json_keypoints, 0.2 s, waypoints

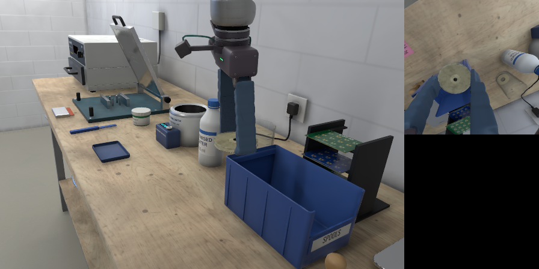R 702 -30 182, 11 7 -99, 28 95 10, 86. Camera 321 -526 416, 50 79 -37, 85 -52 4
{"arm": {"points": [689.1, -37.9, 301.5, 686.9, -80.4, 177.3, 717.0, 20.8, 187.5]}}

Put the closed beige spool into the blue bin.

{"arm": {"points": [719.0, -69.1, 296.5, 726.1, -111.0, 173.4, 740.1, -11.1, 181.9]}}
